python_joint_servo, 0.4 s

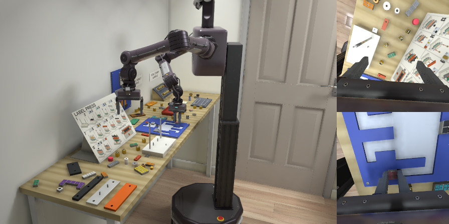R joints 63 13 -116 108 -67 -35 113, 225 -18 30, -1 0 -100, 94 -34 0, 19. L joints 117 60 -133 97 -69 10 34, 474 375 231, 0 0 -100, 100 0 0, 110. Torso joints 899. Base. Camera 224 1854 766, 3 -94 -34, -100 -3 1
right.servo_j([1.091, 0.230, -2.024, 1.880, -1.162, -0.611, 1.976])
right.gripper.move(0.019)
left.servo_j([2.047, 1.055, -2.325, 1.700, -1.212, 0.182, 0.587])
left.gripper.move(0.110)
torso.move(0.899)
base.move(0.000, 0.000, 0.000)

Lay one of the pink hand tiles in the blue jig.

right.servo_j([1.083, 0.226, -2.030, 1.868, -1.150, -0.617, 1.968])
right.gripper.move(0.011)
